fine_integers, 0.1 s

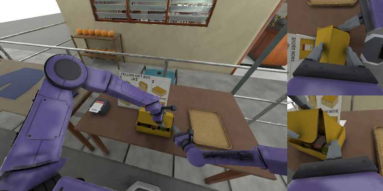R 500 -105 96, 84 43 -33, 46 -89 0, 0. L 503 -22 168, 26 -34 -90, -96 0 -28, 72. Base. Camera 126 18 727, 69 16 -70, 22 -98 0
49982,-10535,9595,-22912,-5565,-16300,0,50261,-2199,16758,20808,-21908,6826,7249,0,0,0

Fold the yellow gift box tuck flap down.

50264,-10556,9132,-23037,-5583,-16236,38,51590,-2217,14845,20815,-22009,6936,7232,-4,0,-3
